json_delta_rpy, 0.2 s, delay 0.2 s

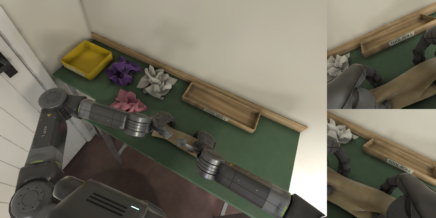R 487 -50 36, 3 29 -96, 100 1 3, 31, tips 16 27 123, 23 74 125, 7 74 124, -10 43 56, -22 42 51. L 487 65 36, 2 -29 -96, -100 0 -2, 28, tips 16 -31 122, 23 -74 125, 6 -74 124, -10 -43 56, -22 -42 51. Base. Camera 164 -59 775, 47 23 -85, 49 -87 4

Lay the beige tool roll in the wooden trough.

{"right": {"grip": 0.09, "thumb": {"thumb_x": 0.0, "thumb_y": 1.2, "thumb_z": -0.8}, "index": {"index_x": -0.4, "index_y": -2.6, "index_z": -0.1}, "middle": {"middle_x": -1.0, "middle_y": -1.8, "middle_z": 0.5}}, "left": {"grip": 0.12, "thumb": {"thumb_x": -0.3, "thumb_y": 6.0, "thumb_z": 1.8}, "ring": {"ring_x": -0.2, "ring_y": 0.0, "ring_z": 2.2}, "little": {"little_x": 0.6, "little_y": 1.0, "little_z": 1.0}}}
